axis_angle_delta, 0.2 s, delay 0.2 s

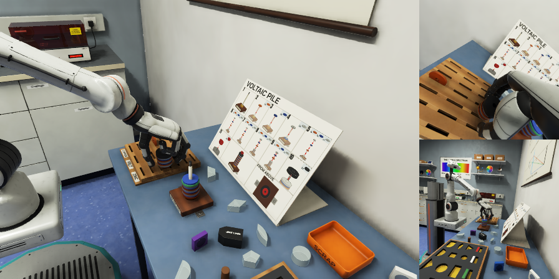R 528 -89 55, 1 -1 -100, 100 -4 1, 62, tips 21 24 176, 34 108 178, 8 107 178, -14 57 85, -31 56 76. Camera 326 -806 576, 39 76 -52, 90 -45 2

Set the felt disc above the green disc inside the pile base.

position: 0.0 -0.4 6.0; rotation: -0.06 -0.06 -1.00 1.0; gripper: 6.3; thumb: 0.0 0.1 0.0; index: 0.0 0.0 0.0; middle: 0.1 0.1 0.0; ring: 0.0 0.0 0.5; little: 0.1 -0.1 0.8
